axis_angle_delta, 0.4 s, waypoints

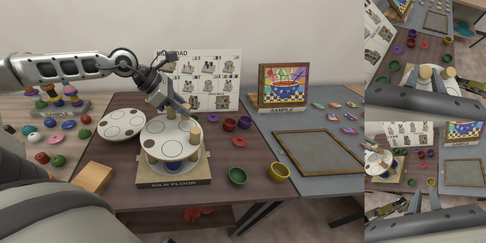R 399 -166 275, 40 50 -77, 77 -64 -1, 19. L 421 223 197, 42 -57 -70, -81 -58 -1, 30. Base. Head 32 43. Camera 111 44 472, 63 39 -68, 53 -85 0

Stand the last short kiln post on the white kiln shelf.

right position: 0.0 0.0 0.0; rotation: -0.73 -0.38 -0.56 0.1
left position: -9.1 3.6 0.9; rotation: 0.01 0.03 -1.00 5.5; gripper: 2.2
base: 0.0 0.0 0.0
head: 0.1 -0.1
